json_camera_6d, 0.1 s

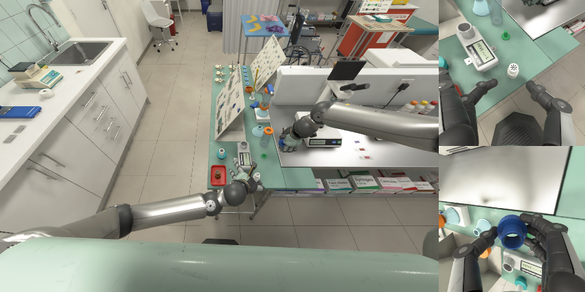R 333 -18 803, 6 23 97, 9 97 -24, 45, tips 0 -31 145, 23 22 146, 0 31 147, -23 21 145. L 149 147 710, 43 -2 90, 79 50 -37, 49, tips 0 34 145, 23 -103 129, 0 -33 146, -23 -103 129. Base. Camera 760, 0 -59 -81
{"right": {"position": [0.333, -0.018, 0.803], "rotation": [0.994, -0.106, -0.035, 0.095, 0.966, -0.239], "gripper": 0.045, "thumb": [0.000, -0.031, 0.145], "index": [0.023, 0.022, 0.146], "middle": [0.000, 0.031, 0.147], "ring": [-0.023, 0.021, 0.145]}, "left": {"position": [0.149, 0.147, 0.710], "rotation": [0.439, -0.868, -0.232, 0.787, 0.496, -0.368], "gripper": 0.049, "thumb": [0.000, 0.034, 0.145], "index": [0.023, -0.103, 0.129], "middle": [0.000, -0.033, 0.146], "ring": [-0.023, -0.103, 0.129]}, "base": [0.000, 0.000, 0.000]}

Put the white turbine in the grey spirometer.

{"right": {"position": [0.333, -0.018, 0.803], "rotation": [0.994, -0.107, -0.035, 0.095, 0.966, -0.239], "gripper": 0.030, "thumb": [0.000, -0.009, 0.138], "index": [0.023, 0.014, 0.143], "middle": [0.000, 0.015, 0.143], "ring": [-0.023, 0.015, 0.144]}, "left": {"position": [0.150, 0.147, 0.713], "rotation": [0.438, -0.868, -0.232, 0.786, 0.495, -0.369], "gripper": 0.050, "thumb": [0.000, 0.035, 0.145], "index": [0.023, -0.102, 0.129], "middle": [0.000, -0.033, 0.146], "ring": [-0.023, -0.102, 0.129]}, "base": [0.000, 0.000, 0.000]}
